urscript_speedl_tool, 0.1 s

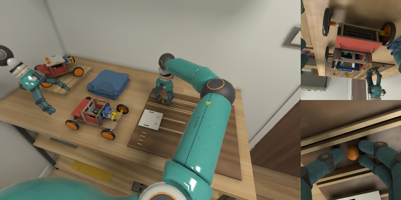R 83 594 597, 0 100 0, 85 0 -52, 21, tips 0 -20 146, 12 18 147, -12 18 146. L -379 482 482, 57 82 -5, 9 0 100, 120, tips 0 69 145, 12 -68 146, -12 -68 146. Base. Camera 621, 2 71 71, 100 -3 0

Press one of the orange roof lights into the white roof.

speedl(in_tool([0.000, 0.000, 0.000, 0.00, 0.00, 0.00]), a=5) # right
rq_move(213) # right
set_thumb([0.000, 0.000, 0.000]) # right
set_index([0.000, 0.000, 0.000]) # right
set_middle([0.000, 0.000, 0.000]) # right
speedl(in_tool([0.000, 0.000, 0.000, 0.00, 0.00, 0.00]), a=5) # left
rq_move(14) # left
set_thumb([0.000, 0.000, 0.000]) # left
set_index([0.000, 0.000, 0.000]) # left
set_middle([0.000, 0.000, 0.000]) # left
set_base([0.000, 0.000, 0.00])
